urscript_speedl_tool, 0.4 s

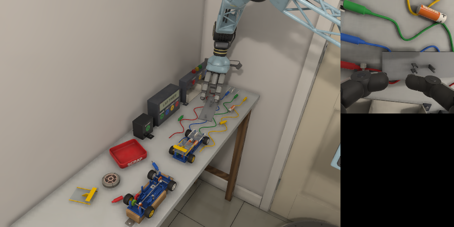R 216 687 1139, -5 98 -17, -33 -17 -93, 23, tips 0 -24 158, 30 124 157, 0 22 160, -30 124 157. Camera 730, 1 58 81, 100 -1 0

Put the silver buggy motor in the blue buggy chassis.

speedl(in_tool([-0.015, -0.056, -0.052, 0.10, 0.00, 0.07]), a=5)
rq_move(216)
set_thumb([0.000, 0.000, 0.000])
set_index([0.000, 0.000, 0.000])
set_middle([0.000, 0.000, 0.000])
set_ring([0.000, 0.000, 0.000])
